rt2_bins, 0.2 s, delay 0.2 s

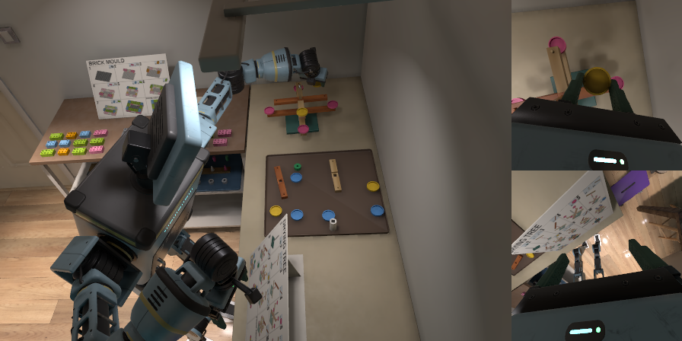R 431 -199 403, 0 0 -100, 0 -100 0, 110. L 294 876 212, -1 51 -86, 100 -1 -2, 47. Base. Camera 727 -471 1274, -35 56 -75, 91 39 -12

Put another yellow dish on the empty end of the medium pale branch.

0 128 128 128 128 128 128 0 105 128 121 128 128 133 166 128 128 128
